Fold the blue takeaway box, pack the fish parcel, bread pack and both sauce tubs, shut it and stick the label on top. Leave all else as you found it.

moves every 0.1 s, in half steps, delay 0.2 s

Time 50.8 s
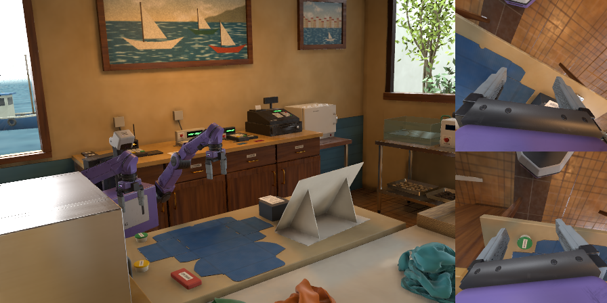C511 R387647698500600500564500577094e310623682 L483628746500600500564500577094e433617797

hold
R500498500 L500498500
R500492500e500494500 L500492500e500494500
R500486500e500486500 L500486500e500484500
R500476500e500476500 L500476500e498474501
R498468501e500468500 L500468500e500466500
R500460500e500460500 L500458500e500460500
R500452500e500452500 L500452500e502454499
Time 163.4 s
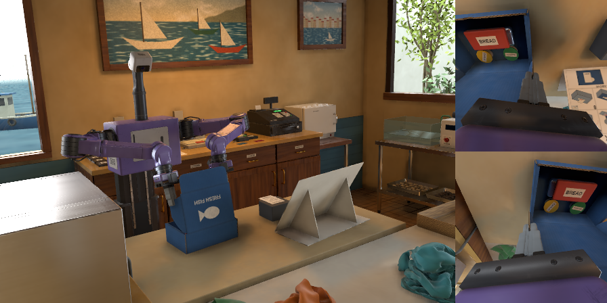C511 R441630650521594474571504571002e347565654 L492630686518594472589496546002e514566779

R507516525496544480500e514496501 L473512501481456502500
R505518525494538479500e510502500 L474514503479462499500
R495526525484524477500 L478524510472474491500
R486536527473510476500 L479532519469490481500
R479544528466500474500 L480540526466500474500
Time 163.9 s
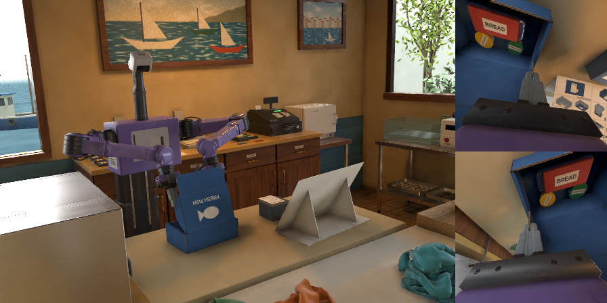C511 R442633654526589462586496550002e349565654 L487633687528589464574504567002e513566777

R477546526461498475500 L483544529465504472500
R480550524461496475500 L485546525463504471500e505550506
R482548519463496476518 L488546520466504471500
R487536513473498483500 L491532515476502480500
R490516513
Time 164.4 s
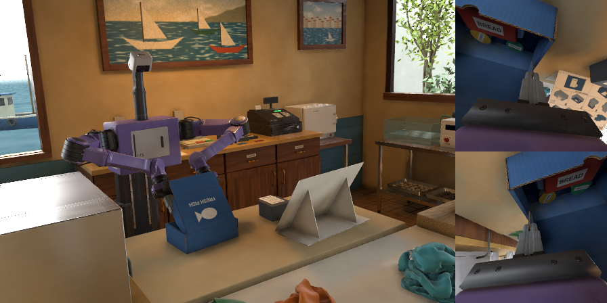C511 R438642659542568440585494553007e348571653 L484642692544568441576506565002e515575780

R483484524e492506499
R468462536504500499500 L498502501
R451458522522498492500 L498502501500500500500
R442464495543498486520
R447470476558498479500
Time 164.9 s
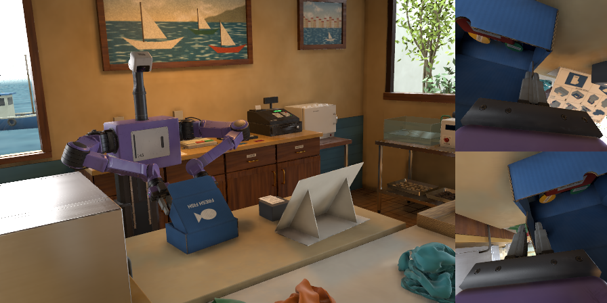C511 R433639664546565439584491554020e344573653 L483644693547563438577506564002e515577779

R458470477564498477500
R473470483565498476500
R484472490567496474500
R492474491567496474500
R494474492567498474500
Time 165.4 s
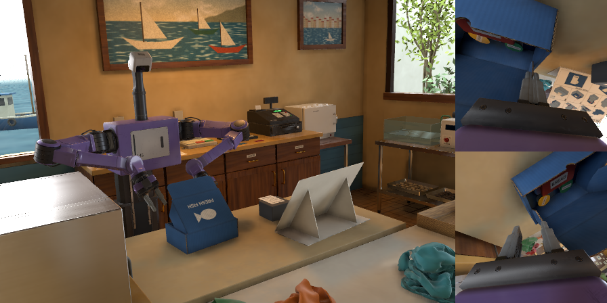C511 R425633660558577475579454541040e314571661 L483644693547563438577506564002e515577779

R497474493567498474500
R498472494567498474500
R498472494565498473500
R499472493564498474500
R501474494565498476500
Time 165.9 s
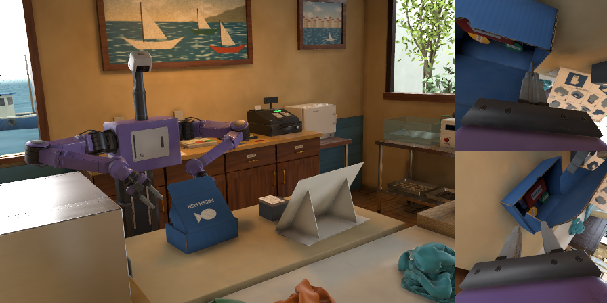C511 R424629659570570509569429516040e304572666 L483644693547563438577506564002e515577779

R503474497565498476500
R503476500567498474500
R505476503567498474500
R512474508567498474500
R521472514567498474500
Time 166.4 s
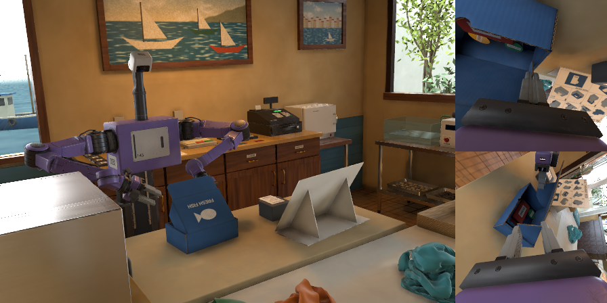C511 R424624659580546538555419480040e304576666 L483644693547563438577506564002e515577779

R528472519567498474500e532534482
R532476520562498475500
R524484517545498482500
hold
hold
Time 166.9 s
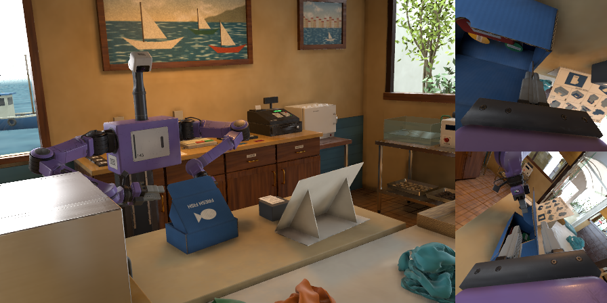C511 R429618662585509553542428444040e310582663 L483644693547563438577506564002e515577779

R501500502503500500500
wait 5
R501500502
hold
hold
R501500502
hold
